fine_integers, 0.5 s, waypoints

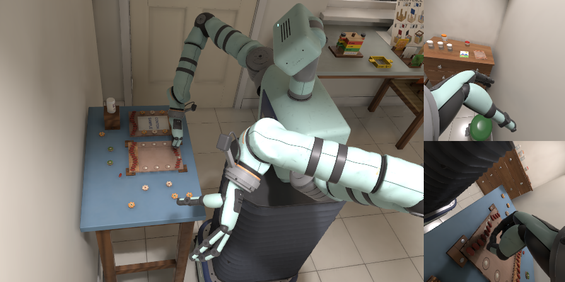R 365 -214 27, 20 1 -98, -3 100 0, 0, tips 15 35 90, 16 44 91, 5 36 57. L 425 411 479, 83 -2 -55, 16 -95 28, 81, tips 13 10 103, 18 -89 104, 3 -89 105. Base. Camera 512 722 1023, -22 -67 -71, -98 17 13
36536,-21404,2661,-458,29430,73,0,1456,3493,9009,1584,4431,9119,544,3649,5681,42490,41130,47873,25921,4079,13892,8060,1268,1027,10333,1784,-8900,10427,340,-8949,10526,0,0,0

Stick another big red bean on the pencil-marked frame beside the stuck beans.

34883,-21682,2172,-1146,29437,148,58,1484,3582,8867,1589,4280,9030,533,3642,5730,42491,41129,47872,25923,4076,13896,8060,1267,1024,10334,1784,-8896,10429,340,-8945,10527,1,1,0
